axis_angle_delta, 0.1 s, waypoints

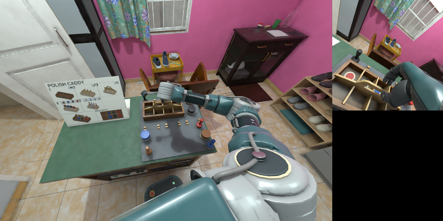R 558 -184 161, 6 -3 -100, 95 -31 7, 20, tips 15 30 124, 24 64 126, 7 64 126, -10 41 63, -22 39 57. Base. Head -22 55. Camera 120 -31 701, 53 -21 -82, -38 -93 0

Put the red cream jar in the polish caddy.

position: 0.0 0.1 1.0; rotation: 0.85 -0.53 0.05 0.6; gripper: 1.9; thumb: 0.0 0.0 0.0; index: 0.0 0.0 0.0; middle: 0.0 0.1 0.0; ring: 0.0 0.0 0.2; little: 0.0 0.0 0.2
base: 0.0 -0.1 0.0
head: 0.1 0.0
